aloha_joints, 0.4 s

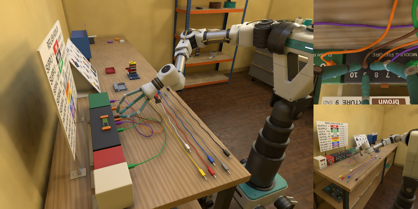R joints 78 56 -103 110 9 -53 32, 749 -247 64, 83 -1 -56, 29 86 42, 19, tips 0 -17 200, 14 8 199, -14 8 200. Torso joints 316. Base. Camera 836 505 567, -28 -80 -53, -94 33 0
[1.364, 0.982, -1.804, 1.916, 0.155, -0.922, 0.563, 0.11, 0.000, -0.017, 0.200, 0.014, 0.008, 0.199, -0.014, 0.008, 0.200, 0.316, 0.000, 0.000, 0.000]

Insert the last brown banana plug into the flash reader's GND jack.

[1.429, 1.020, -1.764, 2.064, 0.324, -1.217, 0.601, 0.12, 0.000, -0.016, 0.200, 0.014, 0.008, 0.199, -0.014, 0.008, 0.200, 0.316, 0.000, 0.000, 0.000]
